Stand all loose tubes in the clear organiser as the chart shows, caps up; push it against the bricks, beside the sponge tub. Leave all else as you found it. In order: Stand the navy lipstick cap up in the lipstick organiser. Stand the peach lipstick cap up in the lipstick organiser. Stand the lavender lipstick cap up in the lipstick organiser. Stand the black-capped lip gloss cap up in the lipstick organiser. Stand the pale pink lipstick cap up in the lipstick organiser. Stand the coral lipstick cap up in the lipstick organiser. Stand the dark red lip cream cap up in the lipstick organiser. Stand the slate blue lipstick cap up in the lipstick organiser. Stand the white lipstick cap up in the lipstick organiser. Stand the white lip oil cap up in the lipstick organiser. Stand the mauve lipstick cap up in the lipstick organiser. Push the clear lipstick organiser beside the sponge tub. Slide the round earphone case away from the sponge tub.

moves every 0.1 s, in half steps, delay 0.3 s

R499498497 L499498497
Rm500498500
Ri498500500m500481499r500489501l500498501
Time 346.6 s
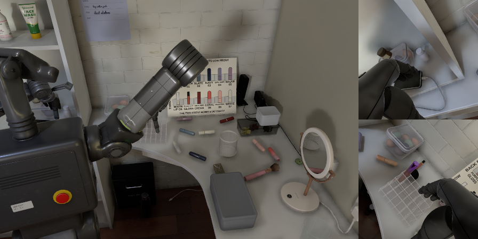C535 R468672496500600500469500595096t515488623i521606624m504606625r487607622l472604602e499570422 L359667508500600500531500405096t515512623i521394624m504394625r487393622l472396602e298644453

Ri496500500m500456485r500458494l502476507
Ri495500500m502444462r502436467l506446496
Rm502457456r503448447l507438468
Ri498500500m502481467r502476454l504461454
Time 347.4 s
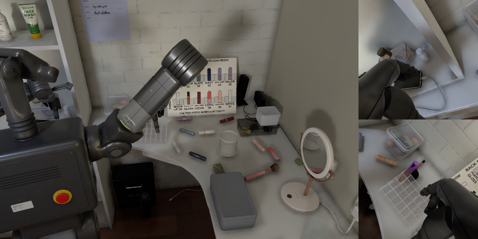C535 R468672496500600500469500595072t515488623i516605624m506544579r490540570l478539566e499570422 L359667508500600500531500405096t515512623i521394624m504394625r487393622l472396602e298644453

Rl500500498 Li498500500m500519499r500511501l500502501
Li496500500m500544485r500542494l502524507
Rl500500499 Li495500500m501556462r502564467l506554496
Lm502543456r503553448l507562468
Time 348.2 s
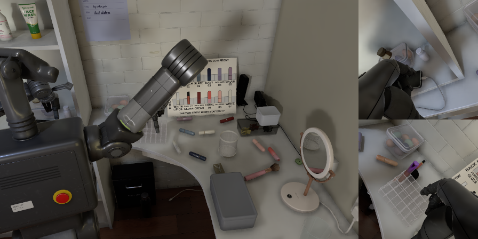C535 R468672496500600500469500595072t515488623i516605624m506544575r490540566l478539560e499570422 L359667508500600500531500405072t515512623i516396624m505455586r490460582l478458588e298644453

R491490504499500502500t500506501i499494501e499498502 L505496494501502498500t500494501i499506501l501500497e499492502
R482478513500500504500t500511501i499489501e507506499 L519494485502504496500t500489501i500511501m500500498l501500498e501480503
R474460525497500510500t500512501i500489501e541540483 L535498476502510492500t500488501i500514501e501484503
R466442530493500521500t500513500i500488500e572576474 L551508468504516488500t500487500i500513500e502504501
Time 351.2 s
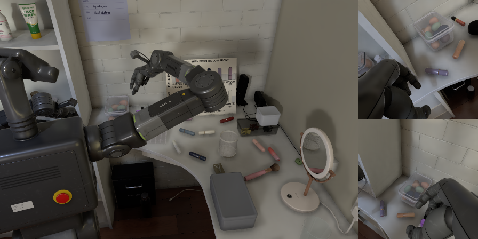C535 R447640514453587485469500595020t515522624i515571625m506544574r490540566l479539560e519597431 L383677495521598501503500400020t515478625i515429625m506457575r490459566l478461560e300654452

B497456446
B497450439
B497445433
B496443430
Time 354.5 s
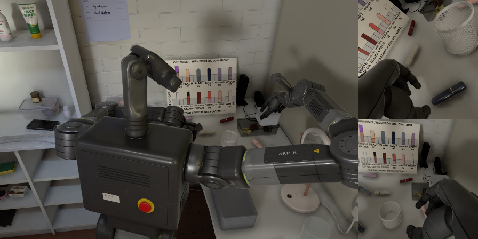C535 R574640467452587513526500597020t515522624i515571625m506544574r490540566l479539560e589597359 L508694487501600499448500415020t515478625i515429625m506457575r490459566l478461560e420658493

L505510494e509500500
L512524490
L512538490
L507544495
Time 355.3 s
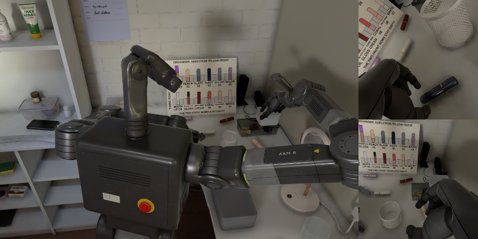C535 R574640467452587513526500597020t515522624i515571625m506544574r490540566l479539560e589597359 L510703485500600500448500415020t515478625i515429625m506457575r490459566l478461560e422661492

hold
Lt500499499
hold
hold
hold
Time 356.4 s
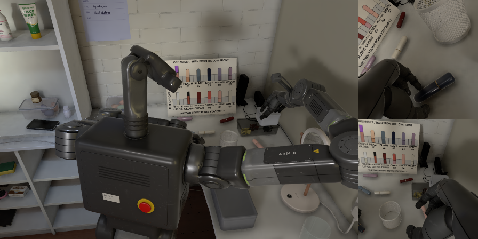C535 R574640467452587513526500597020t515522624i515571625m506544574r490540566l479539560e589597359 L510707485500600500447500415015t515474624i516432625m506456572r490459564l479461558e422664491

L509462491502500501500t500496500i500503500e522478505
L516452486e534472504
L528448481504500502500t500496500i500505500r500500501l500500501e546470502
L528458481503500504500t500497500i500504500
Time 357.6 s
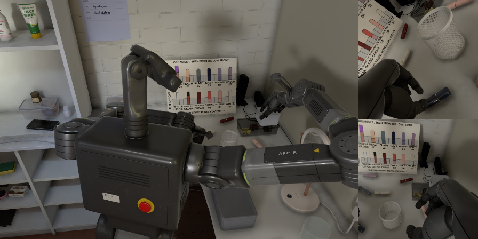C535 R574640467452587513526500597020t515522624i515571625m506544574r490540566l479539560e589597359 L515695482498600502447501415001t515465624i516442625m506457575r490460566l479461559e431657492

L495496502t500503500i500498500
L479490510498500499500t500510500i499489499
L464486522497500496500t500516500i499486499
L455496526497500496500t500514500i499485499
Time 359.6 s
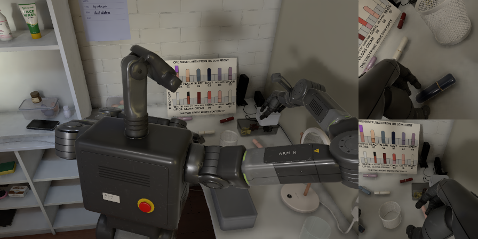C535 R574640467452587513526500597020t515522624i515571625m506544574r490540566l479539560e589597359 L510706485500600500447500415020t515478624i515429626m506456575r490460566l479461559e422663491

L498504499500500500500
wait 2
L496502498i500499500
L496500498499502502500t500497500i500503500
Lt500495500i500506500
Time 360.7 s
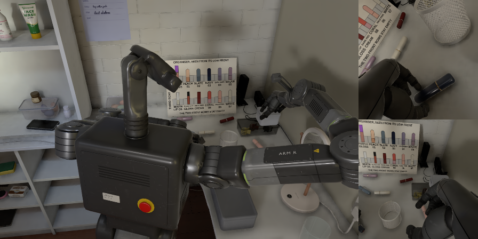C535 R574640467452587513526500597020t515522624i515571625m506544574r490540566l479539560e589597359 L510707485500600500447500415014t515473624i515432626m506457575r490460566l479461559e421664491

Lt500496500
Lt500500499i500501500m500500499
Lr500500499l500500499
L496500498m500500498
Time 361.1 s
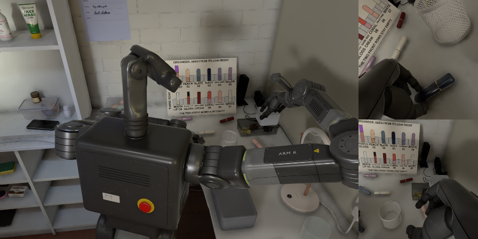C535 R574640467452587513526500597020t515522624i515571625m506544574r490540566l479539560e589597359 L510707485500600500447500415008t515470625i515438626m506457575r490460566l479461559e421664491

L498490499t500499500i500502499r500500498
L502478496
L508462493
L516450486501500503500t500498500
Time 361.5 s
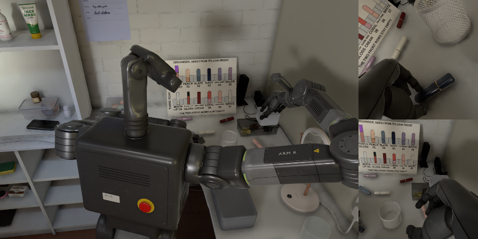C535 R574640467452587513526500597020t515522624i515571625m506544574r490540566l479539560e589597359 L510707485500600500447500415009t515471624i515438625m506456573r490460565l478461559e421664491

L525448482503500504500
L534452477503500506500
L539462473i500500501e565474493
L540470471503500504500e562476489
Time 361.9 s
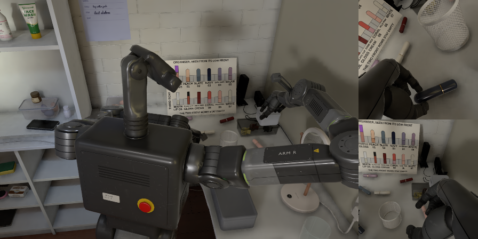C535 R574640467452587513526500597020t515522624i515571625m506544574r490540566l479539560e589597359 L512700484499600500447499415008t515471624i515438625m507456573r490460564l478461558e424661492

L535482476i500501500e550478490
L525490482502500501500t500498500i500503499e538478493
L514496490
Lt500497500
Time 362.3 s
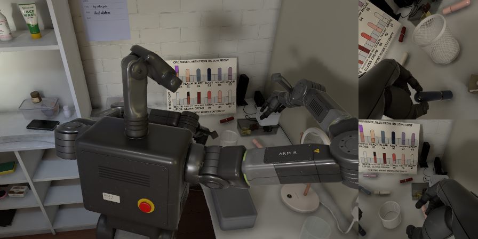C535 R574640467452587513526500597020t515522624i515571625m506544574r490540566l479539560e589597359 L520693479496600502447500415008t515470624i515437626m507456573r490460564l478461558e436657491

L498498499500500500500
hold
hold
hold
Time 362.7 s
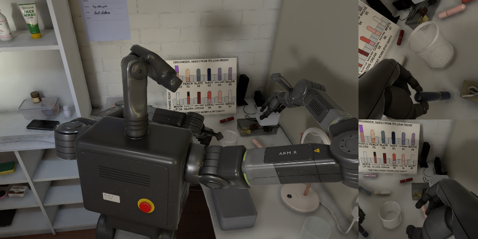C535 R574640467452587513526500597020t515522624i515571625m506544574r490540566l479539560e589597359 L523693477495600503447500415008t515470625i515438625m507456573r490460564l478461558e441654490

Lt501494498i501506498m500500499l501500499
L497494501t501490497i501509497m500500497r500500497l501499497
L493484505e498476508
L482472513i501508498m500500497r500500497e487456516
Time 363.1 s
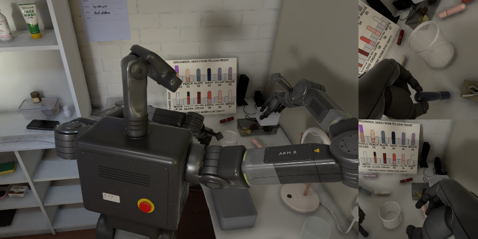C535 R574640467452587513526500597020t515522624i515571625m506544574r490540566l479539560e589597359 L523692477495600503447500415008t515470625i515438625m507456573r490460564l478461558e441654490

L460466533503500504500m500500497r500500497l500500498e467454524
L437464553504500509500m500500497l500500498e446462526
L423462566507500513500e437464526
L421458569510500514500m500500497r500499497l500499498
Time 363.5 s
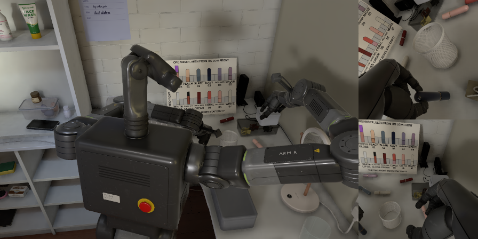C535 R574640467452587513526500597020t515522624i515571625m506544574r490540566l479539560e589597359 L521689479495600503447500415006t515469624i515439625m507456569r490460561l479460555e439650491

L422458568511500517500
L422458568510500519500
L422458568512500520500m500499498r500499499l500499498
L422460568512500520500e440458507
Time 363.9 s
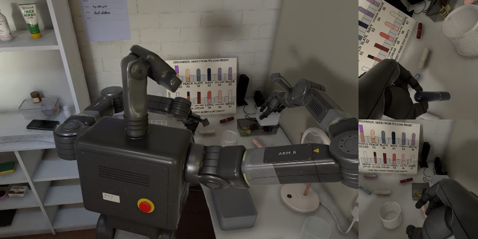C535 R574640467452587513526500597020t515522624i515571625m506544574r490540566l479539560e589597359 L506682492487599508447500415006t515469624i515439625m507456566r490459558l478459553e427642496

L421462569513500518500e437458503
L420464571511500517500m500500499r499499499
L418470570511500517500
L419478568511500517500
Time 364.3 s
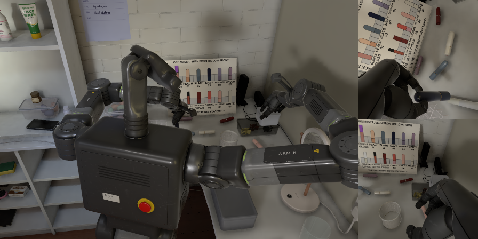C535 R574640467452587513526500597020t515522624i515571625m506544574r490540566l479539560e589597359 L490674505474595516447500415007t515469624i515439625m507455564r490458557l478458551e415635498

L426488565510500514500
L435496556508500511500
L451502542e457494491
L466504527
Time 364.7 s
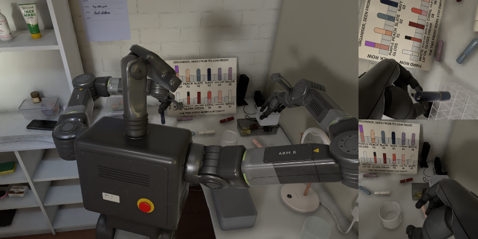C535 R574640467452587513526500597020t515522624i515571625m506544574r490540566l479539560e589597359 L474669519463590523447500415007t515469624i515439625m507455563r490457556l478458551e402630498

L482502513
hold
hold
hold
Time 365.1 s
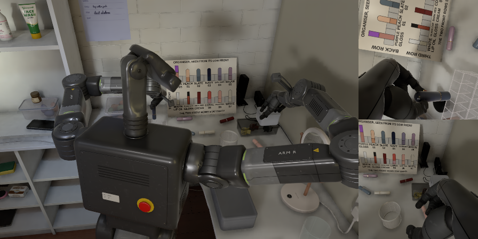C535 R574640467452587513526500597020t515522624i515571625m506544574r490540566l479539560e589597359 L465670527460588525447500415007t515469624i515439625m507455563r490457556l478458551e393629496

hold
L495512497501500498500
L493526496504502497500
L493538496
L495540497
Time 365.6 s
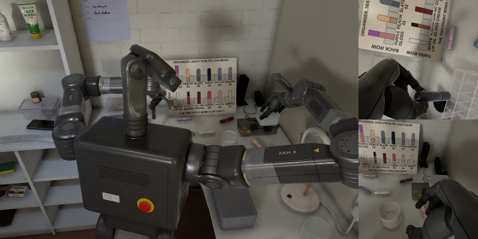C535 R574640467452587513526500597020t515522624i515571625m506544574r490540566l479539560e589597359 L465670528460588525447500415007t515469624i515439625m507455563r490457556l478458551e392629496

L499548497501500498500
L499554497
L498548499
L498534499t500493498i501506498
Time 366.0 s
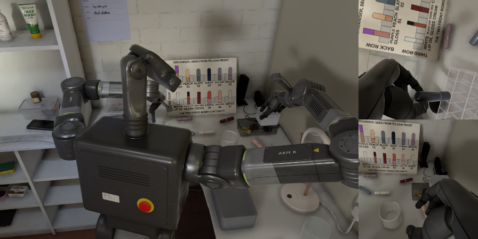C535 R574640467452587513526500597020t515522624i515571625m506544574r490540566l479539560e589597359 L464677527461588526446502416007t515469624i515439625m507455563r490457556l478458551e390634495

L498518499t500498500i500502500
Lt500501500i500499500
Lt500502500i500499500
Lt500502500i500498500
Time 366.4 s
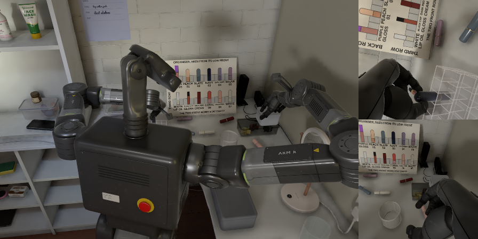C535 R574640467452587513526500597020t515522624i515571625m506544574r490540566l479539560e589597359 L465686527462588527447502415007t515469624i515439625m507455563r490457556l478458551e390638495

Lt500502500i500498500
Lt500504500i499496500
Lt500503500m500500503r500500503l500501503
Li500497500m500500505r500501504
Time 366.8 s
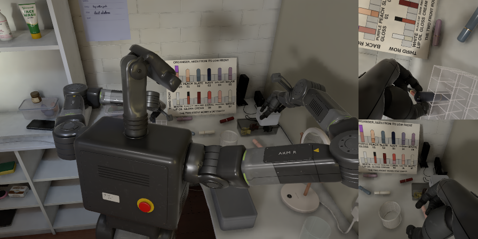C535 R574640467452587513526500597020t515522624i515571625m506544574r490540566l479539560e589597359 L465687527462588527447502415010t515471624i515436626m507455563r490457556l478458551e391638495

Lm500503506r500502507l501502506
Lm499501506l500501504
Lm499499504r500499504l500500503
Lm500499504r500500502l500500502
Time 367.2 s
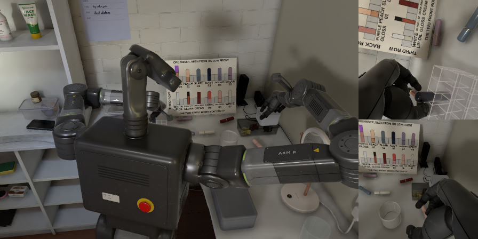C535 R574640467452587513526500597020t515522624i515571625m506544574r490540566l479539560e589597359 L465687527462588527447502415015t515474624i515432626m507456566r490458559l478459553e390638495

Lm500500502r500500502
Lm500500502r500501502
Lm500500502l501500501
L498486499
L498466499e501476503
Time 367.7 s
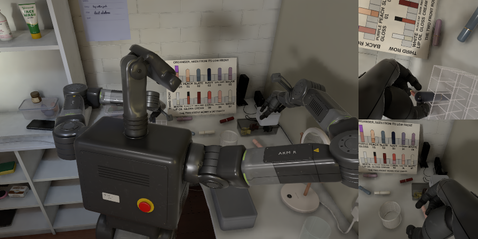C535 R574640467452587513526500597020t515522624i515571625m506544574r490540566l479539560e589597359 L465687527462588527447502415015t515474624i515432626m506457573r490459565l478460558e390638495

L488446501498494499500t500503500i500497500l500501501
L470434500496486495500
L456434502496476491500
L446442504495468488500
L441454505493462487500
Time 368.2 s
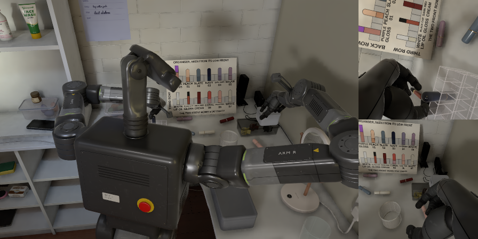C535 R574640467452587513526500597020t515522624i515571625m506544574r490540566l479539560e589597359 L464680527462589525449502414017t515475624i515431626m507457574r490460566l478461559e389634495

L439468504493460487500
L439480504494458486500
L440490503496460487500e466496487
L439498504497460485500
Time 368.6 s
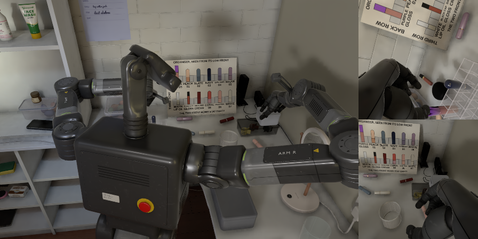C535 R574640467452587513526500597020t515522624i515571625m506544574r490540566l479539560e589597359 L455670528464592516465502406019t515477624i515429626m507457574r490460566l478461559e384631493

L442504504498460486500
L444510503498460486500
L447518502500460487500
L447522502500460487500
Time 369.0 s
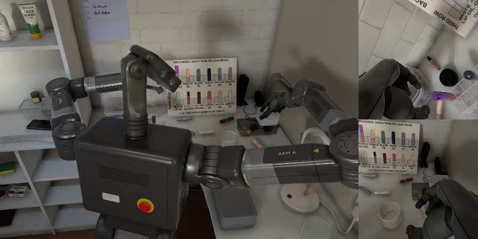C535 R574640467452587513526500597020t515522624i515571625m506544574r490540566l479539560e589597359 L444668528471596504492501400019t515477624i515429626m506457574r490460566l478461559e377631491

L450526501503462486500
L450532501503462486500
L452536502505460487500
L454540501505460487500e470516480
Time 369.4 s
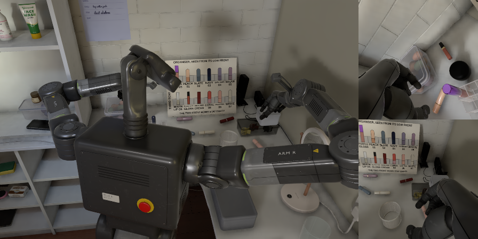C535 R574640467452587513526500597020t515522624i515571625m506544574r490540566l479539560e589597359 L433672528482598496523500403019t515477624i515429626m507457574r490460566l478461559e370635486

L454546501507460486500
L455550499506464488500
L460550499507466490500
L467544499506474492500
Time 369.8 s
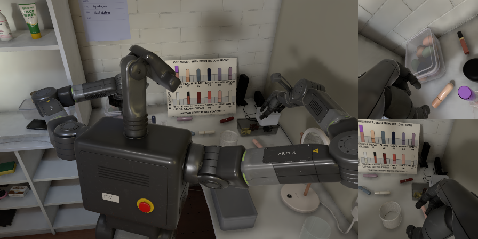C535 R574640467452587513526500597020t515522624i515571625m506544574r490540566l479539560e589597359 L425679528491600496545500411019t515477624i515429626m507457574r490460566l478461559e366638483

L476536499503486495500
L485524499
hold
hold
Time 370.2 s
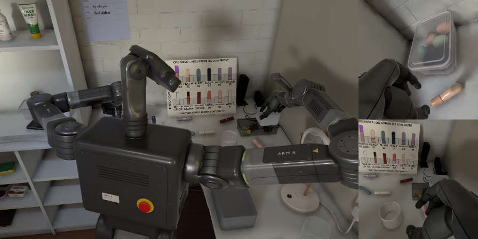C535 R574640467452587513526500597020t515522624i515571625m506544574r490540566l479539560e589597359 L418688528499600499564500423019t515477624i515429626m507457574r490460566l478461559e361642479

hold
hold
hold
hold
L500498500
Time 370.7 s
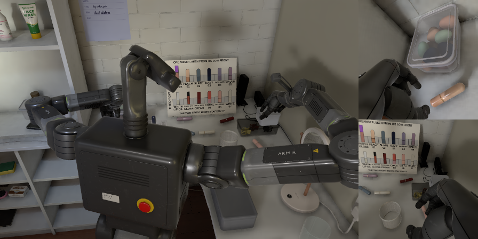C535 R574640467452587513526500597020t515522624i515571625m506544574r490540566l479539560e589597359 L416692529500600499565500424019t515477624i515429626m507457574r490460566l478461559e360643478

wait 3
L500516500
L500534500
L500552500
L500556500502498501500
L498552499e504514500
L498540499
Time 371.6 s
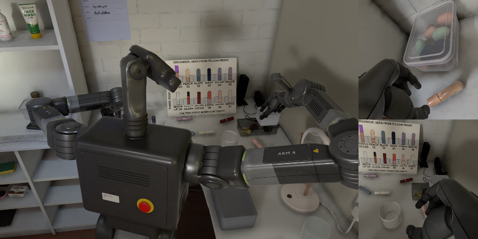C535 R574640467452587513526500597020t515522624i515571625m506544574r490540566l479539560e589597359 L416696529500600499565500424019t515477624i515429626m507457574r490460566l478461559e360644478

L498522499
L498514499
hold
hold
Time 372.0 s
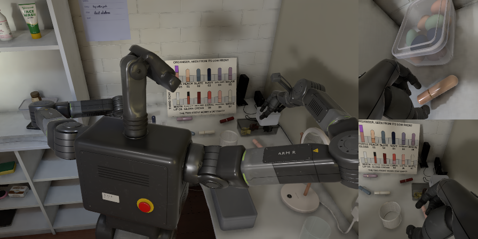C535 R574640467452587513526500597020t515522624i515571625m506544574r490540566l479539560e589597359 L416705529500600500566500425019t515477624i515429626m507457574r490460566l478461559e361647478

hold
Lt501494500i500506500
hold
Lt500495500i500507500
Lt500496500i500507500
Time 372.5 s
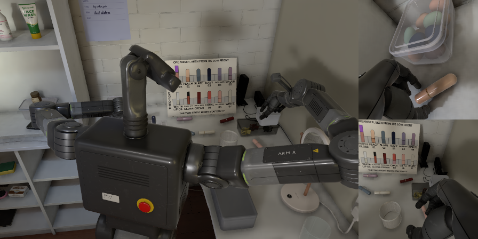C535 R574640467452587513526500597020t515522624i515571625m506544574r490540566l479539560e589597359 L416707529500600500566500425019t515477624i515429626m507457574r490460566l478461559e361648478

Lt499496500i500507500
Lt500496500i501507500
Lt500499500i500504499
Lt501495498i501508497m500500498r500500498l501500499
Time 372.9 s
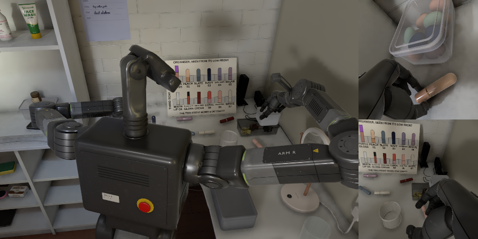C535 R574640467452587513526500597020t515522624i515571625m506544574r490540566l479539560e589597359 L416707529500600500566500425008t515470625i515438626m507457574r490460566l478461559e361648478

Lt501494498m500500497r500500497l501500497
Lt501491498i501508498
Li501507499m500500497r500500497l501500497
hold
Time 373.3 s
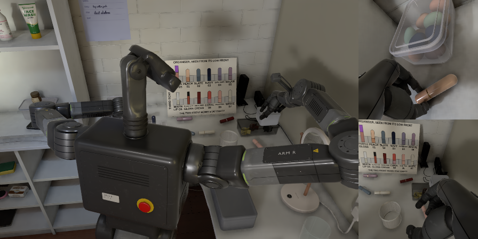C535 R574640467452587513526500597020t515522624i515571625m506544574r490540566l479539560e589597359 L416707529500600500566500425008t515471625i516440626m507456573r490460565l479461559e361648478

Li501508498m500500497r500500497l500499498
L501498498
L504496488500502500500m500500497r500499498
L508494477l500499499
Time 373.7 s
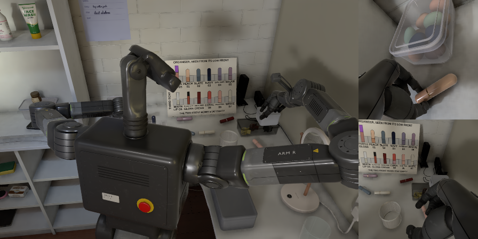C535 R574640467452587513526500597020t515522624i515571625m506544574r490540566l479539560e589597359 L416707529500600500566500425007t515470625i515440626m507456570r490460562l479461556e361648478

L509494466
L510498463
L509502466
L508504475t500494499i501506498
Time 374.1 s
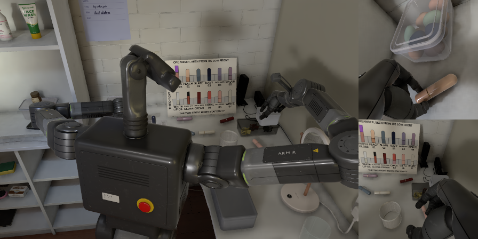C535 R574640467452587513526500597020t515522624i515571625m506544574r490540566l479539560e589597359 L418706525500600500565500424007t515470625i515440626m507456567r490459560l478459554e361648478

L503502486t500498500i500502500
L501500494t500501500i500499500
L499500497i500499500
Lt500502500i500498500
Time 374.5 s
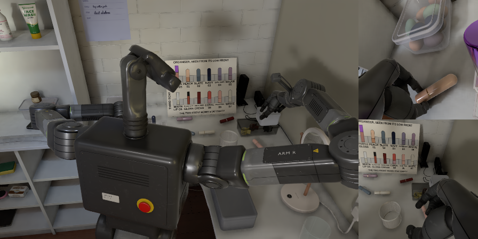C535 R574640467452587513526500597020t515522624i515571625m506544574r490540566l479539560e589597359 L419707520499600500565501424008t515471625i515440626m507456567r490459560l478459554e361649477

Lt500502500i499497500
Lt500505499i499493499m500500501r500500501l500500501
Lt500508500i499487499m500500502r500501503l500500502
Lt500506499i500487498m500499504r500502503l500500503
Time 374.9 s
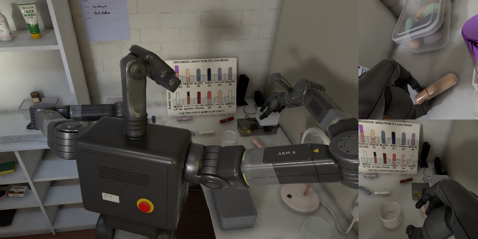C535 R574640467452587513526500597020t515522624i515571625m506544574r490540566l479539560e589597359 L419707520499600500565501424010t515472625i515438626m507456567r490459560l478459554e361650477

Lt500502500i500494499r500502503l500500502
L500496500t500499500i500501500m499500505r500500502l500500502
L500488500r500500502
L500476500m500500502
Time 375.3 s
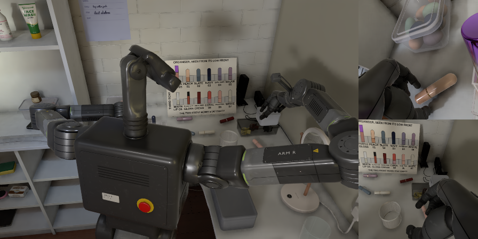C535 R574640467452587513526500597020t515522624i515571625m506544574r490540566l479539560e589597359 L419707520499600500565500424023t515479624i515426625m507456570r490460562l478459556e361650477

L498464499m500500501r500500502l500500501
L498462499i500501500m500500501r500499502l501502502
L498472499
Ll501501501
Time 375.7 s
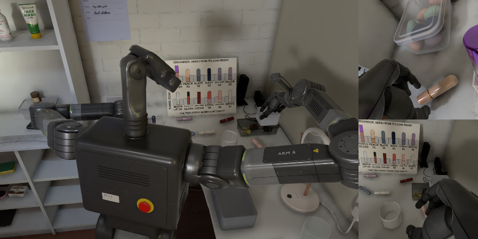C535 R574640467452587513526500597020t515522624i515571625m506544574r490540566l479539560e589597359 L420704520500600500565500424021t515478625i515428625m506456573r490461565l478459558e361649478

hold
hold
L512484499
L525472500499500497500e520490517
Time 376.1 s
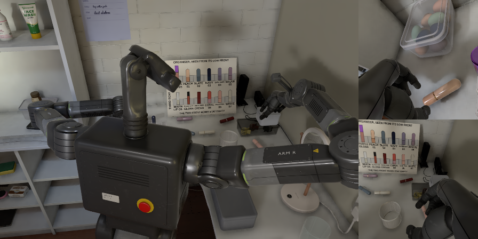C535 R574640467452587513526500597020t515522624i515571625m506544574r490540566l479539560e589597359 L419700520500600500565500424021t515478625i515428625m506457574r490460566l479461559e361647478

L536472501e528492524
L536486501e529498522
L523496499
hold
hold
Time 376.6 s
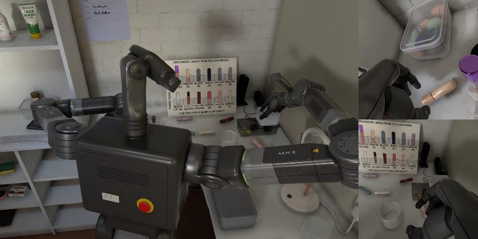C535 R574640467452587513526500597020t515522624i515571625m506544574r490540566l479539560e589597359 L424696520501600500565499424021t515478625i515428625m506457574r490460566l479461559e365646482

L498498499
R498498499
L502500505
L507502517
L512510529
